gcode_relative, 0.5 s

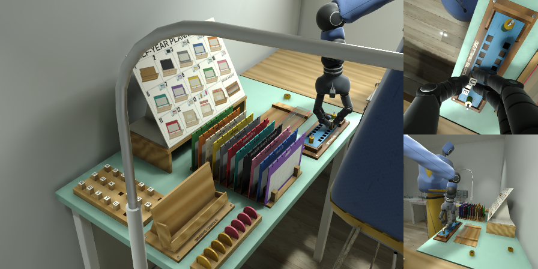R 453 -481 63, -12 -8 -99, 90 40 -15, 6, tips 0 -14 176, 15 13 177, -15 15 178. Base. Camera -74 765 856, 56 -61 -56, -74 -67 0

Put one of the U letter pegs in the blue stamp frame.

G91 G1 X-0.5 Y-0.1 Z-6.2 A0.0 B0.0 C0.0 S0.0
